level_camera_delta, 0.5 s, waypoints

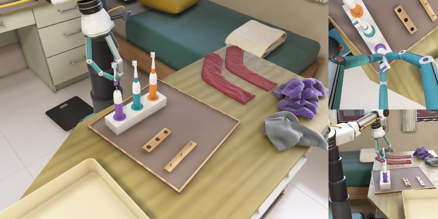R -130 473 669, 21 98 -2, -28 4 -96, 6, tips 0 -8 198, 9 5 199, -9 5 198. Camera 690, 3 67 74, 100 -4 0

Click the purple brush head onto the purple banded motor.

R500511501497511495494t500510496i485493494m513492494
